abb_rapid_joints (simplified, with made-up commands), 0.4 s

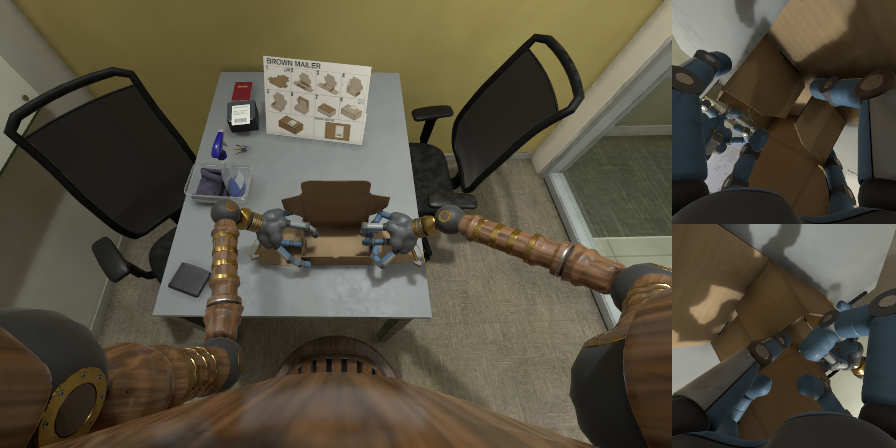R joints 67 54 -126 92 105 -35 -80, 519 -93 78, 4 77 -64, 4 64 77, 15, tips 0 0 179, 35 0 132, 0 34 132, -34 0 132. L joints -4 1 15 85 49 -95 -99, 537 111 57, 2 -77 -64, -2 64 -77, 76, tips 0 53 178, 89 0 183, 0 -43 179, -87 0 183. Torso joints 529. Base. Head 1 62. Camera 98 0 1004, 47 1 -88, 2 -100 0
T_ROB_R: MoveAbsJ [67.4,54.2,-126.2,92.2,105.4,-34.8,-80.4], v10, fine, tool0;
T_ROB_R: g_MoveTo 14.8;
T_ROB_R: Set_thumb [0.0,-0.1,179.0];
T_ROB_R: Set_index [34.6,0.2,132.1];
T_ROB_R: Set_middle [0.0,34.4,132.0];
T_ROB_R: Set_ring [-34.3,0.1,131.9];
T_ROB_L: MoveAbsJ [-3.7,0.9,14.9,85.2,49.1,-94.6,-99.1], v10, fine, tool0;
T_ROB_L: g_MoveTo 76.2;
T_ROB_L: Set_thumb [0.0,53.2,178.4];
T_ROB_L: Set_index [88.8,-0.3,182.5];
T_ROB_L: Set_middle [0.1,-42.6,178.9];
T_ROB_L: Set_ring [-87.5,0.1,182.8];
Set_torso [528.8];
Set_base [0.0,0.0,0.0];
Set_head [1.0,62.1];

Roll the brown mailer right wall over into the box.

T_ROB_R: MoveAbsJ [67.5,54.0,-126.3,92.1,105.4,-34.9,-80.6], v10, fine, tool0;
T_ROB_R: g_MoveTo 20.6;
T_ROB_R: Set_thumb [0.0,-6.3,182.4];
T_ROB_R: Set_index [34.7,0.2,132.0];
T_ROB_R: Set_middle [-0.9,34.4,132.0];
T_ROB_R: Set_ring [-34.4,0.1,131.9];
T_ROB_L: MoveAbsJ [-3.6,0.8,15.0,84.7,49.3,-94.4,-99.9], v10, fine, tool0;
T_ROB_L: g_MoveTo 81.6;
T_ROB_L: Set_thumb [0.0,59.0,180.2];
T_ROB_L: Set_index [77.8,-0.3,180.6];
T_ROB_L: Set_middle [0.1,-42.7,178.8];
T_ROB_L: Set_ring [-84.7,0.0,181.1];
Set_base [0.0,0.1,0.0];
Set_head [1.1,62.1];
